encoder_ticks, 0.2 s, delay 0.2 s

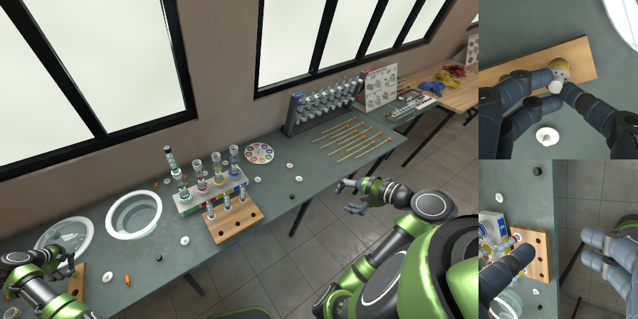R joints 59 4 133 67 -104 136, 389 -435 1107, 38 17 -91, -83 -38 -41, 41, tips 0 -29 145, 12 28 147, -12 28 147. L joints 52 16 77 31 -76 115, 427 599 834, -8 5 -100, 98 -16 -8, 0, tips 0 10 145, 12 -13 147, -12 -2 144. Torso joints 687. Base. Camera 107 -19 1692, 66 -12 -74, -18 -98 0
2716,2090,3566,2815,862,3593,41,0,-29,145,12,28,147,-12,28,147,2643,2229,2927,2398,1186,3351,0,0,10,145,12,-13,147,-12,-2,144,687,0,0,2048

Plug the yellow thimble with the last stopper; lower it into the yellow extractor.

2717,2092,3567,2815,861,3596,41,0,-30,145,12,29,147,-12,28,147,2643,2227,2935,2397,1184,3353,0,0,2,142,12,-1,144,-12,-3,144,686,0,0,2048
